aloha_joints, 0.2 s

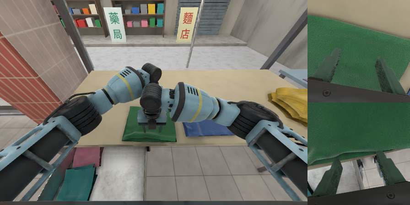R joints 100 12 -80 97 74 -98 83, 452 5 879, 0 0 -100, 0 -100 0, 60. L joints 102 0 -71 52 66 -94 -131, 619 8 876, 3 -1 -100, 0 -100 1, 60. Torso joints 409. Base. Head 0 45. Camera 197 0 1317, 71 0 -71, 0 -100 0
[1.779, -0.001, -1.242, 0.912, 1.153, -1.636, -2.293, 0.55, 1.742, 0.211, -1.395, 1.700, 1.299, -1.718, 1.446, 0.54, 0.409, 0.000, 0.000, 0.000, -0.001, 0.785]

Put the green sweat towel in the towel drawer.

[1.777, 0.012, -1.241, 0.949, 1.153, -1.644, -2.272, 0.55, 1.743, 0.214, -1.395, 1.719, 1.298, -1.723, 1.460, 0.54, 0.409, 0.017, 0.000, 0.001, -0.003, 0.785]
